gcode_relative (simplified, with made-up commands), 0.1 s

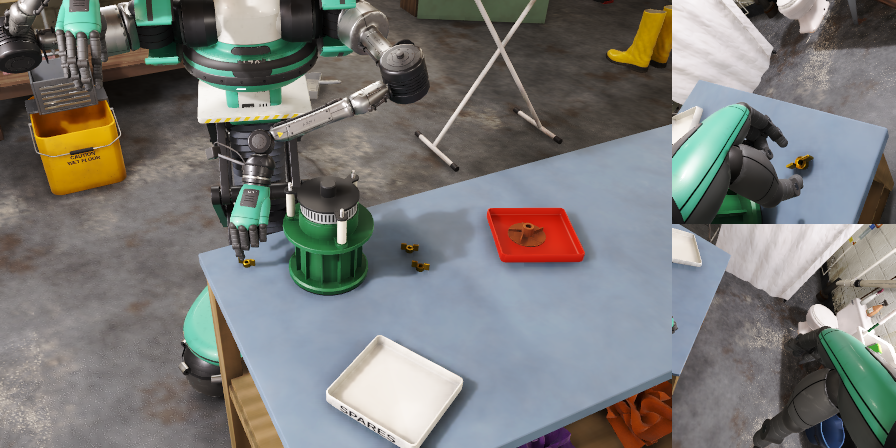R 362 -283 1241, 1 -1 -100, 100 0 1, 96, tips 15 -12 123, 21 106 124, 4 106 125, -13 107 122, -28 104 102. L 463 -43 870, -1 0 -100, -94 33 1, 23, tips 15 -20 124, 15 -74 126, 6 -43 74, -10 -40 66, -22 -39 60. Base. Camera 1574 -8 1782, -78 11 -61, 13 99 1

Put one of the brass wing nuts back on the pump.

T2 G91 G1 X0.0 Y0.0 Z0.0 A0.0 B0.0 C0.0 S23.8
